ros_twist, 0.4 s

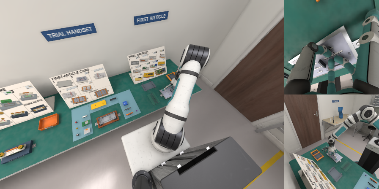R 447 -402 14, -2 5 -100, -100 -6 2, 13, tips 0 -14 133, 109 -35 133, 9 11 133, -9 11 134, -108 -35 133. Base. Camera 8 154 817, 52 -24 -82, -41 -91 0

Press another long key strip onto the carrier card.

twist: {linear: {x: 0.000, y: -0.001, z: 0.008}, angular: {x: 0.00, y: 0.00, z: 0.00}}
gripper: {position: 0.013}
thumb: {thumb_x: 0.000, thumb_y: 0.000, thumb_z: 0.000}
index: {index_x: 0.001, index_y: 0.000, index_z: -0.004}
middle: {middle_x: 0.000, middle_y: 0.000, middle_z: 0.000}
ring: {ring_x: 0.002, ring_y: 0.000, ring_z: -0.002}
little: {little_x: 0.000, little_y: 0.000, little_z: 0.000}
cmd_vel: {linear: {x: 0.000, y: 0.000}, angular: {z: 0.000}}
